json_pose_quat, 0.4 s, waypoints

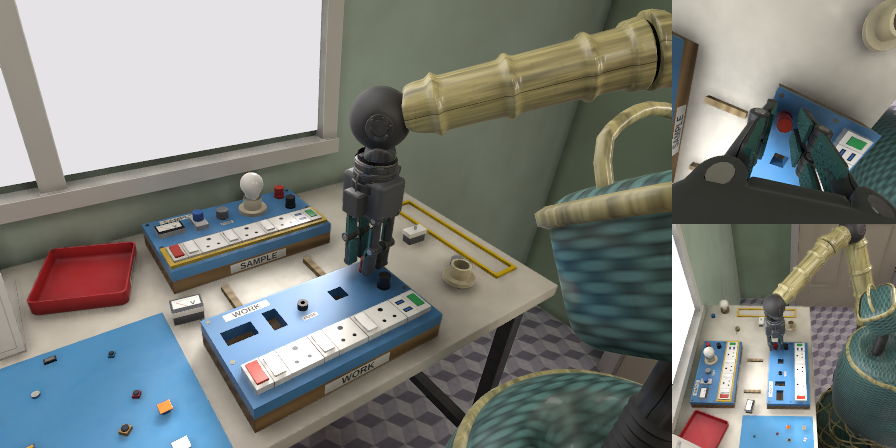R 481 63 76, 0 0 -100, -91 -41 0, 27. Camera -81 334 509, 80 -30 -52, -32 -94 5
{"arm": {"position": [0.481, 0.063, 0.076], "rotation": [0.002, 0.839, -0.543, -0.001], "gripper": 0.027}}

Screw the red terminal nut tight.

{"arm": {"position": [0.480, 0.064, 0.076], "rotation": [0.004, 0.991, -0.134, -0.002]}}
